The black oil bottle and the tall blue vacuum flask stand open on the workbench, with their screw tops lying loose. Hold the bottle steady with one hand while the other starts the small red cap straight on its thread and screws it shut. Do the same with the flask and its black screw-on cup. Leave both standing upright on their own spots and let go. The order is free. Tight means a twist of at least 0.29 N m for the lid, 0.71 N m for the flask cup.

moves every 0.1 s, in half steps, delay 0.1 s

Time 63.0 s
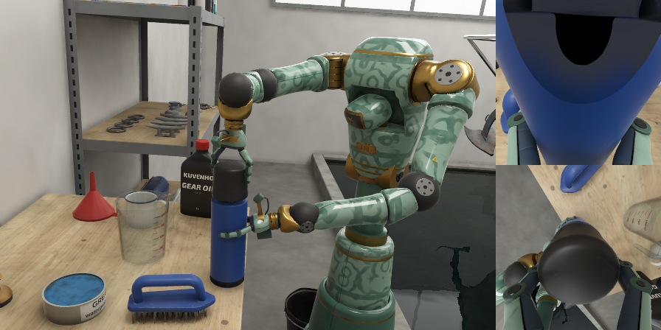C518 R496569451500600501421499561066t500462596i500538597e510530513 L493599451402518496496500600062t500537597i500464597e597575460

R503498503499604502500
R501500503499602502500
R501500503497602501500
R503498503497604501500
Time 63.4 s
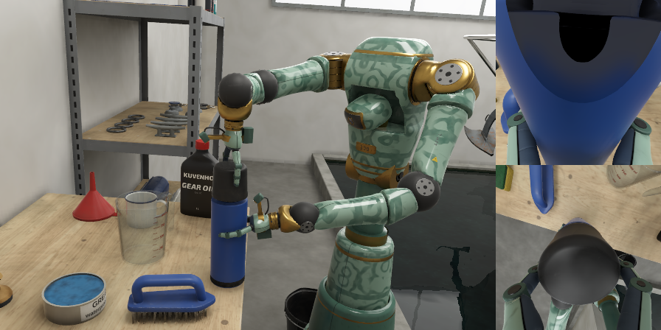C518 R496570451499600501484499599066t500462596i500538596e511531513 L494599451402518496496500600062t500537597i500464597e597575460

R503498503500604500500
R501498503500604500500e509510493
R501498503497604501500
R503498503497604501500
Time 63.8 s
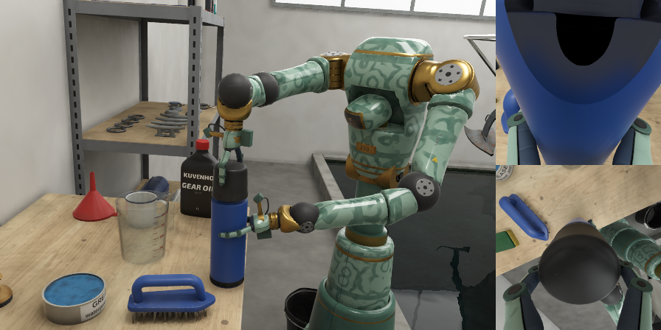C518 R496570451500600501556499583066t500462596i500539596e511533512 L494599451402518496496500600062t500537597i500464597e597575460

R501498503499604502500
R501498503499602502500
R503498503499602502500
R503498503499604502500
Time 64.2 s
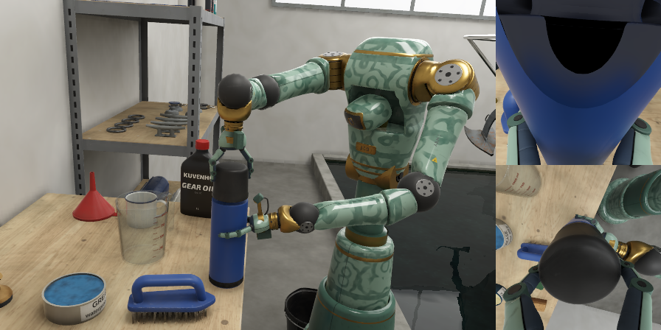C518 R496570451500600501598499522066t500463596i500539596e512534512 L493599451402518496496500600062t500537597i500464597e597575460

R501498503499604504500
R501498503499604504500
R503498503499604502500
R503498503499604502500t500537491
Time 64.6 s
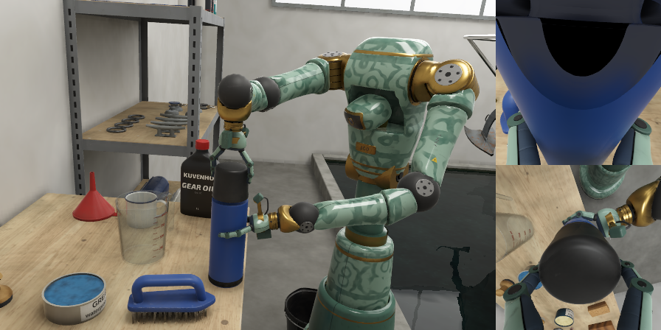C518 R496570451500600501586500449066t500463596i500539596e512535512 L493599452402517496496500600062t500537597i500464597e597575460

R503498503499596502500
R503498503499562502500
hold
hold
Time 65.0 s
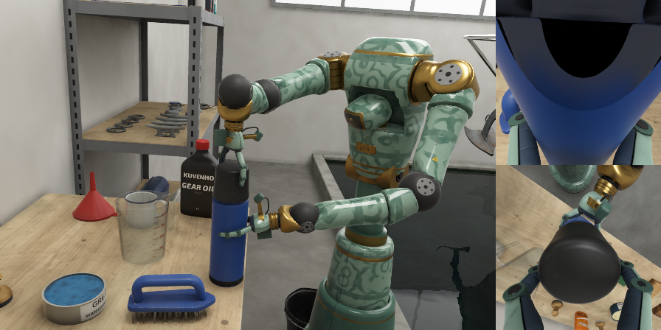C518 R496570451500600501555501417066t500462596i500539596e513536512 L494599452402518498497499600062t500539596i500466597e597574459

hold
R501500503500522500500e510506491
R501500503500536500500
R502500501500530500500
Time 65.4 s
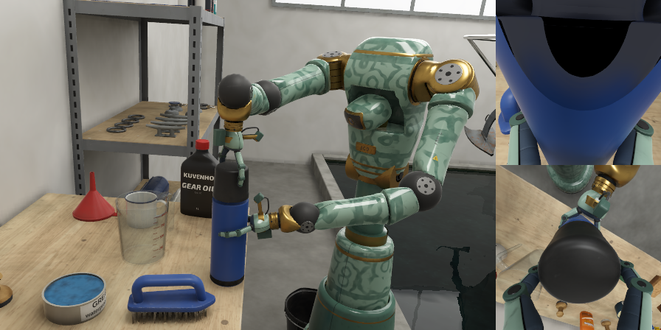C518 R496570451500600501546500411066t500462596i500539596e513538511 L494599452402518498498499600062t500539596i500467597e597574458

hold
hold
hold
Rt500521499i500467495
Rt500499500i500500501
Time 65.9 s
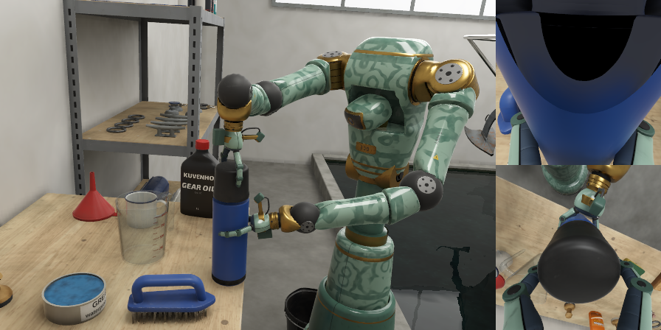C518 R496570451500600501542501409066t500462596i500539596e514537511 L494599452402518499499499600061t500540596i500468598e597573458

Rt500498500i500502500
Rt500497500i500504500
R503498503t500492500i500509500
Rt500489500i500509500
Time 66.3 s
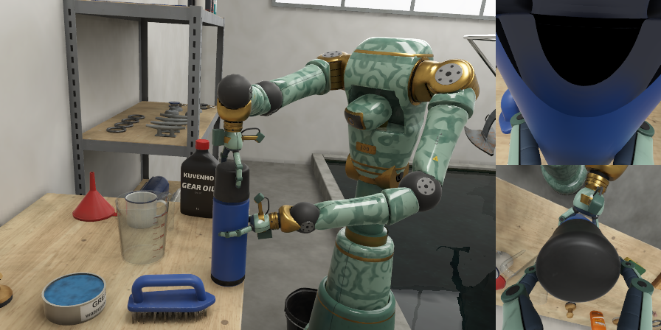C518 R496570451500600501541501409073t500458596i500542596e514537511 L494599452402517497497499600061t500540596i500467597e597575460

Rt500493500i500505500
Rt500498500
hold
Rt500501500
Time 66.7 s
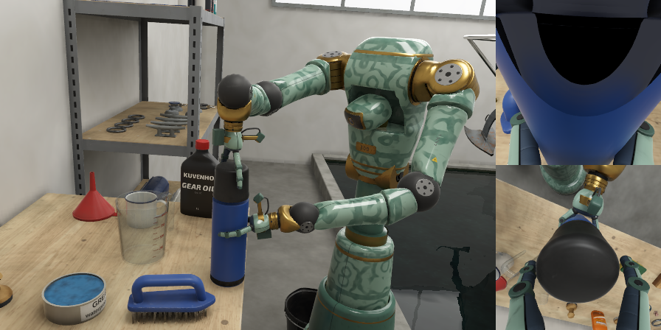C518 R496570451500600501540501408083t500450596i500549597e514537511 L494599452402517496496500600061t500540596i500467597e597575460

R503488503
R503470503
R503452503
R503442503
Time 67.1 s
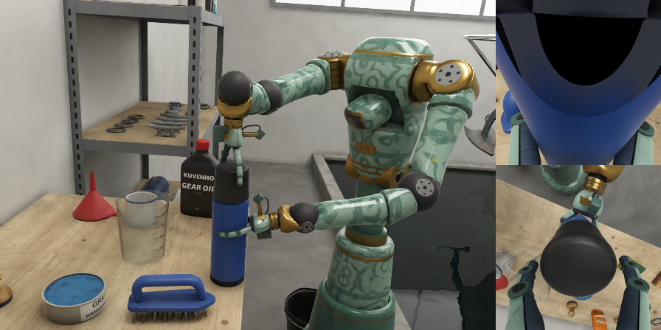C518 R496566451500600501540501408083t500451596i500549597e513535511 L493599451402517496496500600061t500540596i500467597e597575460

R507450511492500504500
R510472529478500509500
R514488544466500511500 Lt500482501i500530494
R515494551462500511500 Lt500499500i500500501
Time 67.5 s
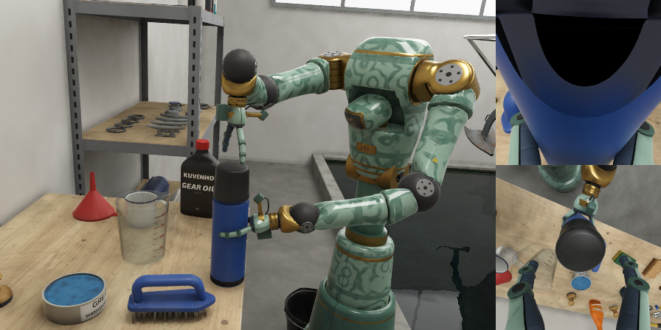C518 R497558455496599490540493409083t500451596i500549597e507539520 L494599451402517496496500600061t500540596i500467597e597575460

R518494549462500511500 Lt500502500i500498501
R519492547464500512500 L501498503t500504500i500497501
R517492545464500512500 L503498503t500507500i500490500
R517494545462500511500 Lt500508500i500487499
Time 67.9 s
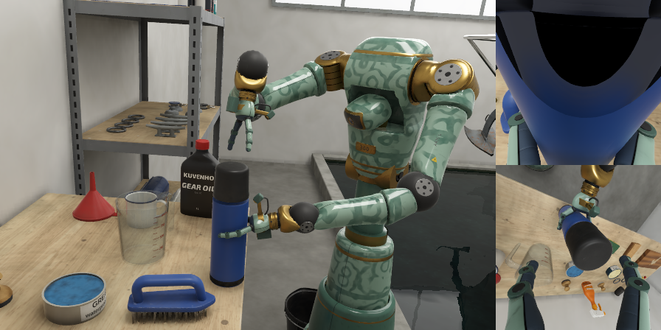C518 R500557464487592463541471414083t500451596i500549597e503549537 L493599452402518496496500600072t500545596i500462598e597575461

R517494545462500511500 L502496505t500507500i500487498
R517492547463500514500 Lt500503500i500495499
R517494545464500512500e516536578 L502496505t500499501
R517494545464498512500e530548573 Lt500496502
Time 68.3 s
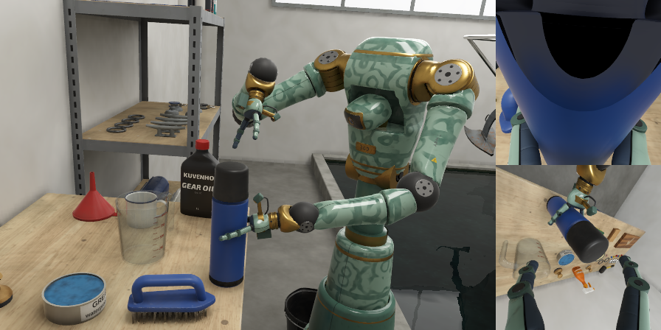C518 R503555474479577440545452424083t500451596i500549597e505556555 L493599452402518496496500600083t500553595i500448596e597575461

R515494535471500510500e531542554 Li500502500
R508496518485500505500e516522525 Lt500497501i500503501
hold
R503500499 Lt500498500
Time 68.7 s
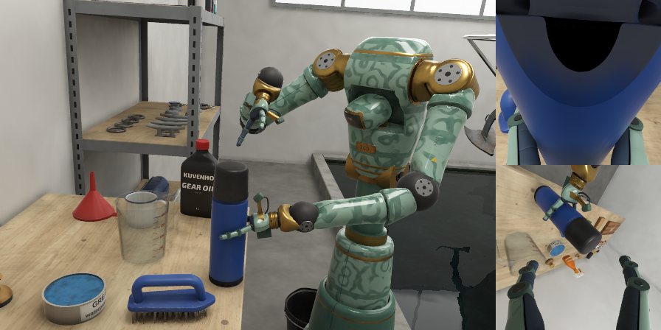C518 R505554479476564427548443434083t500451596i500549597e509562562 L493599453402517496496500600083t500550597i500450596e597575461

hold
hold
Li500501500
L503498503t500501500
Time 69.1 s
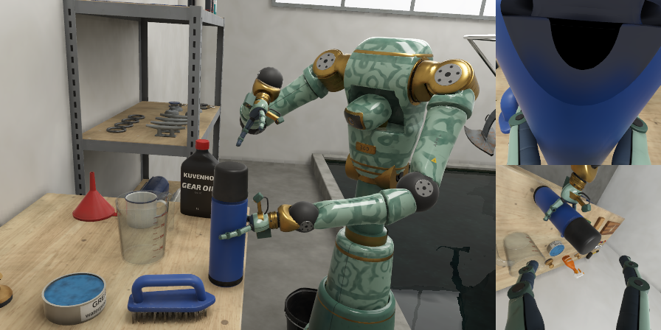C518 R505555479476565428548443433083t500451596i500549597e509562562 L493599452402517496496500600083t500548597i500452597e597575461

R504500501
hold
R504498501 Li500499500
hold
L504496501
L512496502
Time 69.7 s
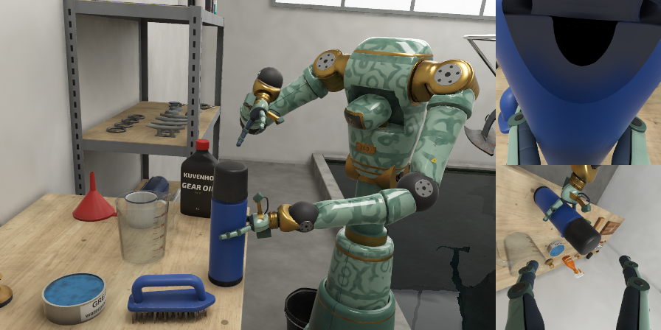C518 R505555479476565428548443433083t500451596i500549597e509562562 L493599453402518496496500600083t500549597i500450597e597576461

L523494502
L542492503
L559486503
L577484505
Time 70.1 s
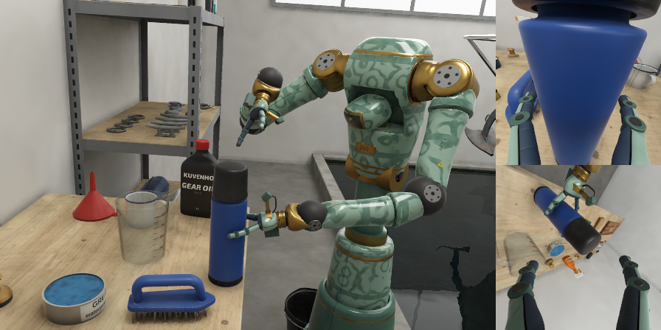C518 R505555479476565428548443433083t500451596i500549597e509562562 L501597453402518496496500600083t500549597i500451597e606580463

L590482506
L594482505
L588484505
L567486504
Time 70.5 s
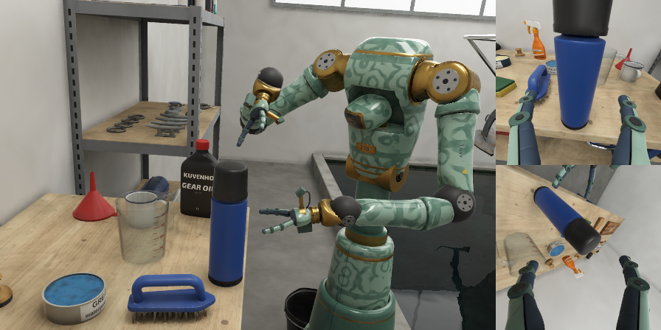C518 R505555479476565428548443433083t500451596i500549597e509562562 L520594454402518496496500600083t500549597i500451597e624582465

L546490502
L523494502
hold
hold
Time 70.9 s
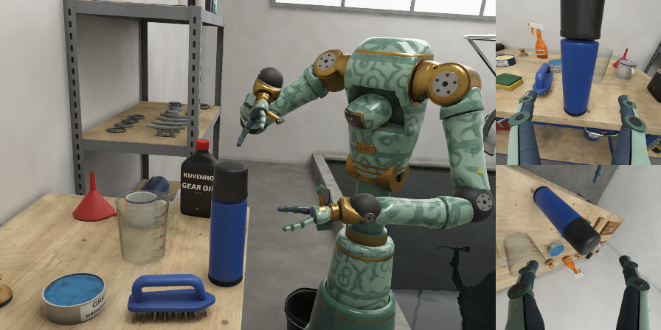C518 R505555479476565428548443433083t500451596i500549597e509562562 L526593454402518496496500600083t500549597i500451597e630582466

L502500501
hold
hold
hold
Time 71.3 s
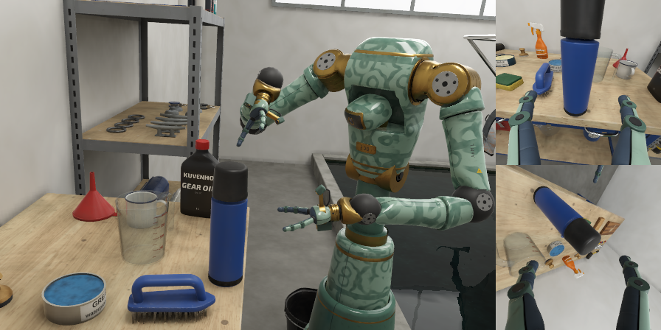C518 R505555479476565428548443433083t500451596i500549597e509562562 L526593454402517496496500600083t500549597i500451597e630582465

hold
hold
hold
hold
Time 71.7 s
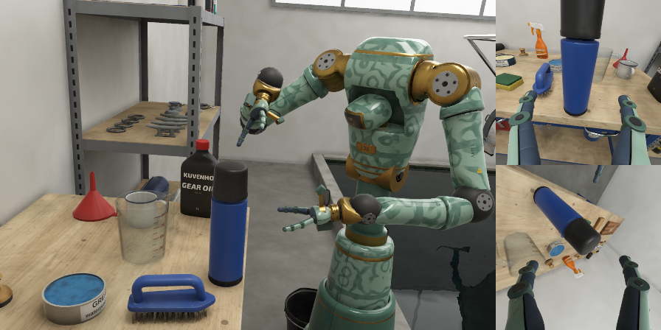C518 R505555479476565428548443433083t500451596i500549597e509562562 L526593454402517496496500600083t500549597i500451597e630582465

done
